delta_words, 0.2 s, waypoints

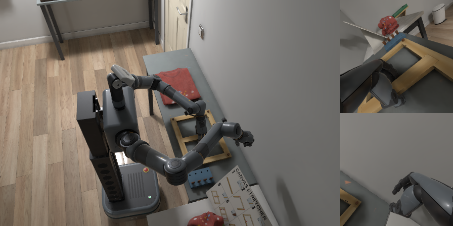R 410 1267 764, 1 100 -1, 97 0 25, 12, tips 17 27 123, 25 67 125, 6 44 75, -13 40 66. L 219 1557 991, -1 100 -1, -24 0 97, 48, tips 17 -14 123, 26 -79 125, 6 -79 124, -15 -79 121. Base. Camera 1575, 1 79 61, 100 -2 0

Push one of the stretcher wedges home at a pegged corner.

R right 0 close 1t500501500i500500500m500500500r500500499 L right 1 up 24 tipaway 0 close 1t500500500i500500500m500500500r500500500 B500500500
